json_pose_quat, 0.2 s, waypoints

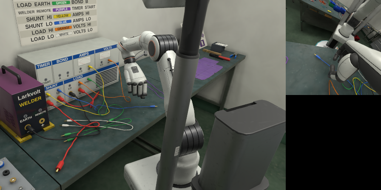R 554 -75 74, 1 -10 -99, -100 8 -2, 9, tips 24 45 155, 25 88 157, 9 62 105, -14 57 94, -30 55 85. Base. Camera -440 486 717, 75 -44 -49, -47 -88 8
{"arm": {"position": [0.554, -0.075, 0.074], "rotation": [0.030, 0.678, -0.733, 0.041], "gripper": 0.009, "thumb": [0.024, 0.045, 0.155], "index": [0.025, 0.088, 0.157], "middle": [0.009, 0.062, 0.105], "ring": [-0.014, 0.057, 0.094], "little": [-0.030, 0.055, 0.085]}, "base": [0.000, 0.000, 0.000]}

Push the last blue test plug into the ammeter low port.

{"arm": {"position": [0.537, -0.108, 0.055], "rotation": [0.098, 0.622, -0.772, 0.081], "thumb": [0.023, 0.045, 0.154], "index": [0.024, 0.088, 0.157], "middle": [0.009, 0.062, 0.106], "ring": [-0.014, 0.058, 0.094], "little": [-0.030, 0.055, 0.084]}}
